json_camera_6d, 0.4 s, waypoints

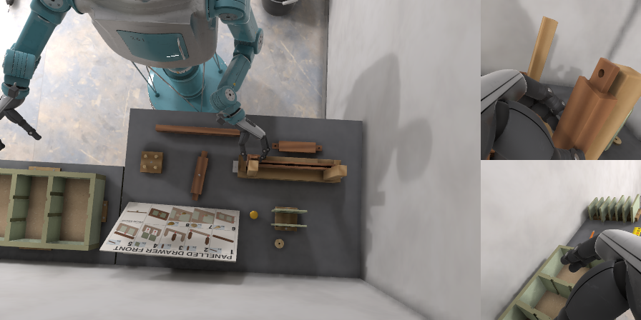R -634 -54 1091, 25 86 45, -97 23 10, 96, tips 15 -12 123, 21 106 124, 4 106 125. L 43 -9 1298, -3 93 36, -100 -4 3, 33, tips 15 -23 124, 24 -70 125, 6 -71 126. Base. Camera 2244, 0 -12 -99
{"right": {"position": [-0.634, -0.054, 1.091], "rotation": [0.018, 0.460, -0.888, -0.969, 0.227, 0.098], "gripper": 0.096, "thumb": [0.015, -0.012, 0.123], "index": [0.021, 0.106, 0.124], "middle": [0.004, 0.106, 0.125]}, "left": {"position": [0.043, -0.009, 1.298], "rotation": [-0.044, 0.361, -0.931, -0.999, -0.043, 0.030], "gripper": 0.033, "thumb": [0.015, -0.023, 0.124], "index": [0.024, -0.070, 0.125], "middle": [0.006, -0.071, 0.126]}, "base": [0.000, 0.000, 0.000]}

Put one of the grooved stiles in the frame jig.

{"right": {"position": [-0.634, -0.054, 1.091], "rotation": [0.019, 0.460, -0.888, -0.969, 0.227, 0.097], "gripper": 0.096, "thumb": [0.015, -0.012, 0.123], "index": [0.021, 0.106, 0.124], "middle": [0.004, 0.106, 0.125]}, "left": {"position": [0.043, -0.008, 1.302], "rotation": [-0.038, 0.367, -0.929, -0.999, -0.047, 0.022], "gripper": 0.019, "thumb": [0.017, -0.048, 0.117], "index": [0.023, -0.061, 0.124], "middle": [0.005, -0.053, 0.119]}, "base": [0.000, 0.001, 0.000]}
